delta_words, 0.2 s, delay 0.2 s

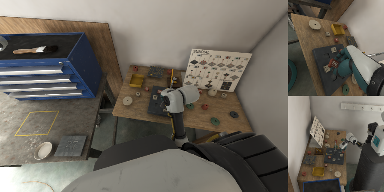R 133 536 317, 8 100 -3, -46 7 88, 15, tips 16 25 124, 16 66 125, 7 45 63, -10 43 56, -22 42 51. Base. Camera 679, 0 82 57, 100 0 0

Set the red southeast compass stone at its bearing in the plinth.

R right 37 down 26 near 14 cw 18 tipright 1 close 15t501520495i502482494r500500500l501500500 B500500500
